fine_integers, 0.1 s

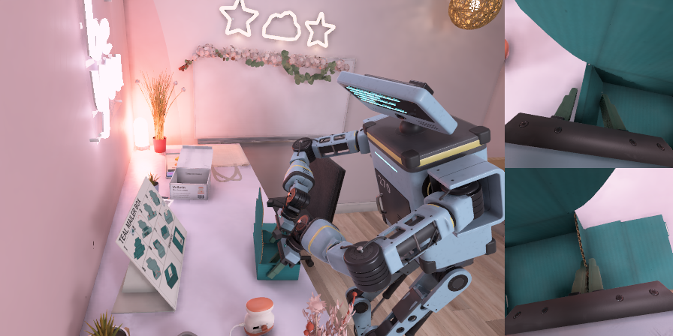R 493 -116 24, 43 -1 -90, -2 -100 0, 3. L 526 83 35, 58 4 -82, -3 -100 -7, 43. Base. Camera 706 1017 839, -9 -91 -40, -100 8 5
49335,-11584,2386,30617,-327,6880,251,52648,8323,3535,-29404,718,-9336,4279,0,0,0

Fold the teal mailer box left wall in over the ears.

49275,-11577,1758,30575,-341,6951,0,52715,8491,2624,-29028,890,-9224,2777,-1,5,5
